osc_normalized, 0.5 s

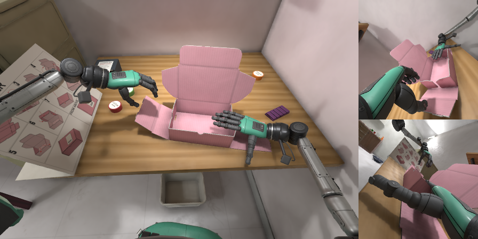R 496 -128 -3, 18 56 -81, 11 81 58, 96, tips 122 13 44, 26 145 95, 4 154 102, -18 145 98, -40 124 84. L 501 198 151, 17 -32 -93, -44 82 -36, 60, tips 15 -12 124, 21 -88 125, 4 -86 125, -13 -88 122, -28 -87 109. Base. Head 8 45. Camera 115 13 528, 63 10 -77, 15 -99 -1

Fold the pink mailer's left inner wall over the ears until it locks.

[0.000, 0.000, 0.000, 0.000, 0.000, 0.000, -1.00, 0.000, 0.000, 0.000, 0.000, 0.000, 0.000, 0.000, 0.000, 0.000, 0.000, 0.000, 0.000, 0.000, 0.000, 0.000, -0.039, 0.473, -0.290, -0.424, 0.113, 0.080, 0.33, 0.000, -0.046, 0.000, 0.000, 0.076, 0.001, 0.000, 0.072, 0.001, 0.000, 0.073, 0.000, 0.000, 0.068, 0.000, 0.000, 0.000, 0.000, 0.000, 0.000]
